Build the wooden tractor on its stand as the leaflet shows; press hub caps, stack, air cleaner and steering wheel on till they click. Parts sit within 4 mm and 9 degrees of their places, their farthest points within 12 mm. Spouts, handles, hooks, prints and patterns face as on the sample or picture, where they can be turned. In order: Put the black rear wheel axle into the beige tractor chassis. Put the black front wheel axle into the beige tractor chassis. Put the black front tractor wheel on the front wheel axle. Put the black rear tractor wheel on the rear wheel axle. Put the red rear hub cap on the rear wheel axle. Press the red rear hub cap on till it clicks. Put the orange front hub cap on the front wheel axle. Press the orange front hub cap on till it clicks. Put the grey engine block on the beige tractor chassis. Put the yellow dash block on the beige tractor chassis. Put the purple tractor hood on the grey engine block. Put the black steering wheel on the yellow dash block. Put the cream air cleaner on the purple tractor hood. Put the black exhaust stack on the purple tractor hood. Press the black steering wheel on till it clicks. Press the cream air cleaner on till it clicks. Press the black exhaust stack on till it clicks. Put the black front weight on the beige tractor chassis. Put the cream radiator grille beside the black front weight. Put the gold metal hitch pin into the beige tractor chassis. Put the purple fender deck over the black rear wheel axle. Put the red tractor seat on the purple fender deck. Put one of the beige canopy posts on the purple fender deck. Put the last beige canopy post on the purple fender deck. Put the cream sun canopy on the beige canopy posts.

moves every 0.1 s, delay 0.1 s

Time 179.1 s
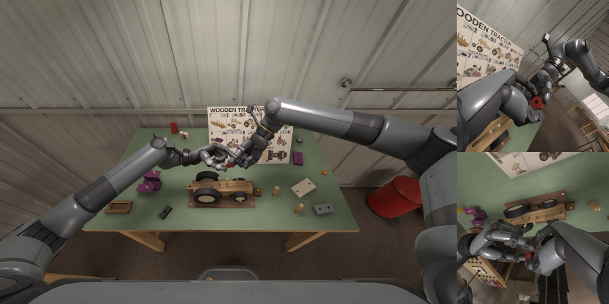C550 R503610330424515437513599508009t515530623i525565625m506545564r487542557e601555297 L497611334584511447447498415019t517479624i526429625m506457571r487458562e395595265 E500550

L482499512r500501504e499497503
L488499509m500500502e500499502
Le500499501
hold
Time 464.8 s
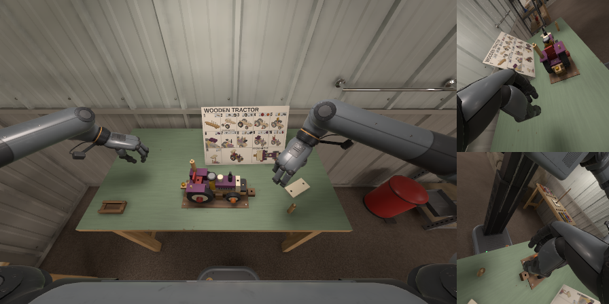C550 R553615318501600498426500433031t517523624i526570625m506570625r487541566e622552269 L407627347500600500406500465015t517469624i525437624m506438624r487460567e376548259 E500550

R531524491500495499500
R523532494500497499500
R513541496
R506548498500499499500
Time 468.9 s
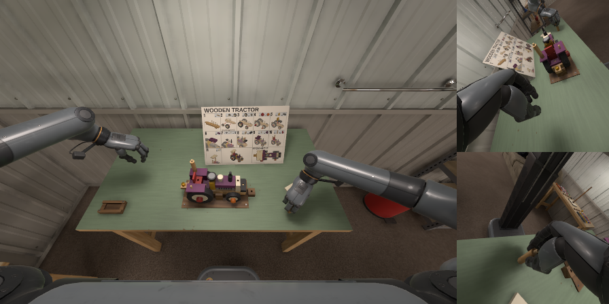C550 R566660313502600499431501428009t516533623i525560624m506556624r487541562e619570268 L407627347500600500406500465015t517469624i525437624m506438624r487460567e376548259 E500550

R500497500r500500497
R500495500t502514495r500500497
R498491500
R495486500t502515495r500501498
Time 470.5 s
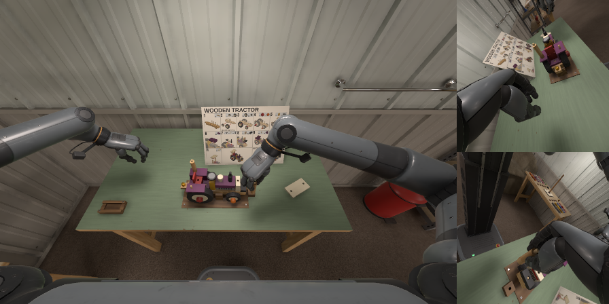C550 R519621318502600499415501447008t517533623i525560625m506556624r486543556e611567283 L407627347500600500406500465015t517469624i525437624m506438624r487460567e376549259 E500550

R450490506500508501500
R449495506500508500500
R447500506500508500500e466506525
R446504506500509501500
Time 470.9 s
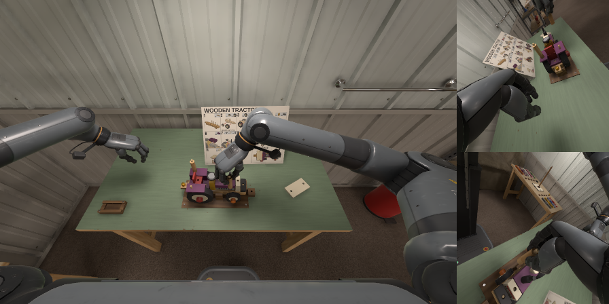C550 R498618320502600498409501458008t517533623i525560625m506556624r486543556e599571294 L407627347500600500406500465015t517469624i525437624m506438624r487460567e376549259 E500550

R446505506501509501500
R447505506501508500500
R451505505501508500500
R458505505501507501500
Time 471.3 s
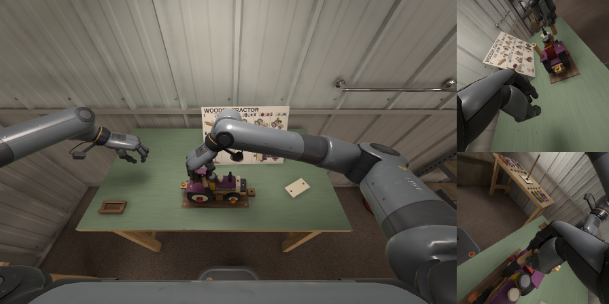C550 R475619323503600498405502469008t517533623i525560625m506556624r486543556e582573303 L407627347500600500406500465015t517469624i525437624m506438624r487460567e376549259 E500550

R471504503501505501500
R483502502500503501500
R493501501
hold
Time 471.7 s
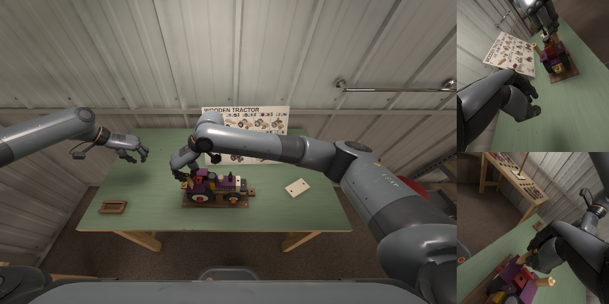C550 R463621324502600498403501475008t517533623i525560625m506556624r486543556e570575306 L407627347500600500406500465015t517469624i525437624m506438624r487460567e376549259 E500550

hold
R501500500501500500500
hold
hold
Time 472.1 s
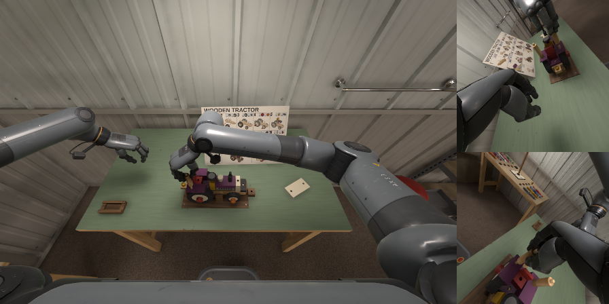C550 R463621324502600499403501475008t517533623i525560625m506556624r486543556e570575306 L407627347500600500406500465015t517469624i525437624m506438624r487460567e376549259 E500550

R501501500500500501500
R501503501499500502500
R501506501499500503500
R501508501499500503500
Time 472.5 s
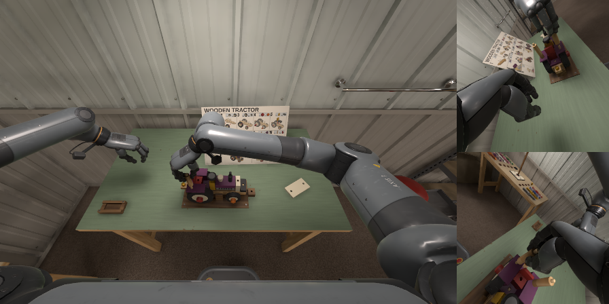C550 R463622324499600498403498475008t517533623i525560625m506556624r486543556e571576306 L407627347500600500406500465015t517469624i525437624m506438624r487460567e376549259 E500550

R501509501499500502500
R500508500t502517494i499488495
R500509499
R500510500
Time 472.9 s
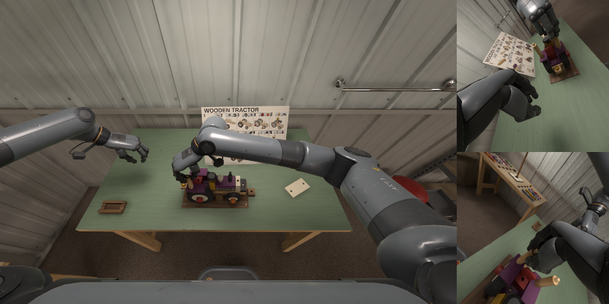C550 R463625324497600497403496475008t517533623i525560624m506556624r486543556e571578305 L407627347500600500406500465015t517469624i525437624m506438624r487460567e376549259 E500550

R501511500
R501512500
R501511500
R500509500
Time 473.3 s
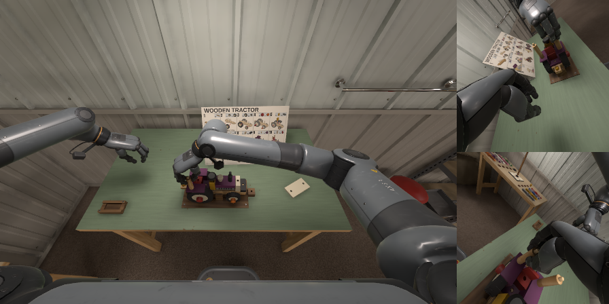C550 R463628324497600497403496475008t517534623i525560624m506555624r486543556e571579304 L407627347500600500406500465015t517469624i525437624m506438624r487460567e376549260 E500550

hold
hold
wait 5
R501505499
hold
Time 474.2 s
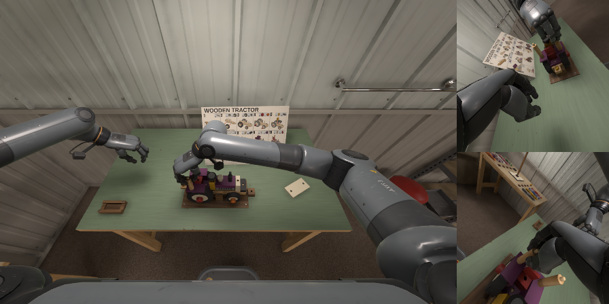C549 R463629324497600497403496475007t517533623i525560624m506555624r486543556e571580304 L407627347500600500406500465015t517469624i525437624m506438624r487460567e376549260 E500550

hold
R501505499
hold
hold
